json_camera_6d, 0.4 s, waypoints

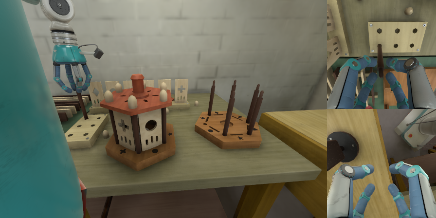R 430 59 -99, 1 91 41, -58 -33 75, 39, tips 0 -26 123, 26 0 123, 0 26 123, -26 0 123. L -285 -69 421, -2 93 38, 76 26 -60, 26, tips 0 20 123, 20 0 123, 0 -20 123, -20 0 123. Base. Head 52 24. Camera 253, -2 -91 -42
{"right": {"position": [0.430, 0.059, -0.099], "rotation": [-0.816, 0.246, -0.523, -0.578, -0.327, 0.748], "gripper": 0.039, "thumb": [0.000, -0.026, 0.123], "index": [0.026, 0.000, 0.123], "middle": [0.000, 0.026, 0.123], "ring": [-0.026, 0.000, 0.123]}, "left": {"position": [-0.285, -0.069, 0.421], "rotation": [0.654, -0.272, 0.705, 0.756, 0.264, -0.599], "gripper": 0.026, "thumb": [0.000, 0.020, 0.123], "index": [0.020, 0.000, 0.123], "middle": [0.000, -0.020, 0.123], "ring": [-0.020, 0.000, 0.123]}, "base": [0.000, 0.000, 0.000], "head": [0.902, 0.422]}

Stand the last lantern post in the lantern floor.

{"right": {"position": [0.430, 0.059, -0.099], "rotation": [-0.816, 0.247, -0.523, -0.578, -0.327, 0.748], "gripper": 0.039, "thumb": [0.000, -0.026, 0.123], "index": [0.026, 0.000, 0.123], "middle": [0.000, 0.026, 0.123], "ring": [-0.026, 0.000, 0.123]}, "left": {"position": [-0.284, -0.055, 0.429], "rotation": [0.655, -0.274, 0.705, 0.756, 0.265, -0.599], "gripper": 0.010, "thumb": [0.000, 0.012, 0.123], "index": [0.011, 0.000, 0.123], "middle": [0.000, -0.011, 0.123], "ring": [-0.011, 0.000, 0.123]}, "base": [0.000, 0.000, 0.000], "head": [0.902, 0.422]}
